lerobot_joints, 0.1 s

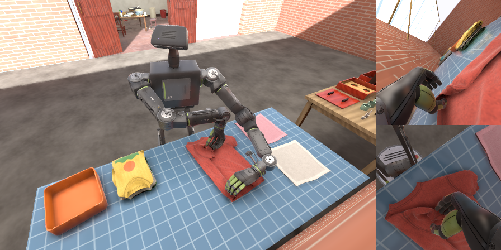R joints 77 -23 -91 70 74 -95 -27, 334 161 826, 36 -59 -72, -37 62 -69, 35, tips 15 22 124, 21 72 126, 4 72 125, -13 73 122, -27 74 109. L joints 53 33 -43 44 128 -69 -101, 616 199 817, 29 -55 -78, -13 79 -60, 36, tips 15 -21 125, 21 -72 126, 4 -72 125, -13 -72 121, -27 -74 109. Torso joints 352. Base. Camera 977 -75 1607, -73 12 -68, 16 99 0
{"right_j1.pos": 77.0, "right_j2.pos": -23.3, "right_j3.pos": -91.5, "right_j4.pos": 70.5, "right_j5.pos": 74.4, "right_j6.pos": -95.5, "right_j7.pos": -27.0, "right_grip.pos": 37, "right_thumb_x.pos": 15.0, "right_thumb_y.pos": 21.7, "right_thumb_z.pos": 124.3, "right_index_x.pos": 21.2, "right_index_y.pos": 71.9, "right_index_z.pos": 125.6, "right_middle_x.pos": 4.1, "right_middle_y.pos": 72.0, "right_middle_z.pos": 125.4, "right_ring_x.pos": -12.5, "right_ring_y.pos": 72.7, "right_ring_z.pos": 121.5, "right_little_x.pos": -27.3, "right_little_y.pos": 74.4, "right_little_z.pos": 109.4, "left_j1.pos": 53.0, "left_j2.pos": 32.5, "left_j3.pos": -43.1, "left_j4.pos": 43.7, "left_j5.pos": 128.0, "left_j6.pos": -69.3, "left_j7.pos": -101.0, "left_grip.pos": 38, "left_thumb_x.pos": 15.3, "left_thumb_y.pos": -21.2, "left_thumb_z.pos": 124.6, "left_index_x.pos": 21.5, "left_index_y.pos": -72.1, "left_index_z.pos": 125.8, "left_middle_x.pos": 4.0, "left_middle_y.pos": -72.4, "left_middle_z.pos": 125.1, "left_ring_x.pos": -12.6, "left_ring_y.pos": -72.3, "left_ring_z.pos": 121.5, "left_little_x.pos": -27.3, "left_little_y.pos": -74.4, "left_little_z.pos": 109.0, "t1.pos": 351.7, "forward.pos": 0.0, "left.pos": 0.0, "turn_left.pos": 0.0}

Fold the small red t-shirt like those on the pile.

{"right_j1.pos": 76.7, "right_j2.pos": -19.8, "right_j3.pos": -88.5, "right_j4.pos": 73.9, "right_j5.pos": 75.4, "right_j6.pos": -94.0, "right_j7.pos": -26.6, "right_grip.pos": 36, "right_thumb_x.pos": 15.0, "right_thumb_y.pos": 21.8, "right_thumb_z.pos": 124.3, "right_index_x.pos": 21.2, "right_index_y.pos": 71.4, "right_index_z.pos": 125.6, "right_middle_x.pos": 4.0, "right_middle_y.pos": 72.6, "right_middle_z.pos": 125.6, "right_ring_x.pos": -12.9, "right_ring_y.pos": 72.8, "right_ring_z.pos": 121.1, "right_little_x.pos": -27.1, "right_little_y.pos": 74.3, "right_little_z.pos": 108.9, "left_j1.pos": 53.9, "left_j2.pos": 34.8, "left_j3.pos": -45.3, "left_j4.pos": 49.5, "left_j5.pos": 124.7, "left_j6.pos": -66.4, "left_j7.pos": -96.2, "left_grip.pos": 37, "left_thumb_x.pos": 15.4, "left_thumb_y.pos": -20.9, "left_thumb_z.pos": 124.5, "left_index_x.pos": 21.1, "left_index_y.pos": -72.7, "left_index_z.pos": 125.7, "left_middle_x.pos": 3.9, "left_middle_y.pos": -72.3, "left_middle_z.pos": 125.2, "left_ring_x.pos": -12.4, "left_ring_y.pos": -72.9, "left_ring_z.pos": 121.8, "left_little_x.pos": -27.7, "left_little_y.pos": -73.9, "left_little_z.pos": 109.1, "t1.pos": 351.8, "forward.pos": 0.1, "left.pos": -0.1, "turn_left.pos": 0.0}
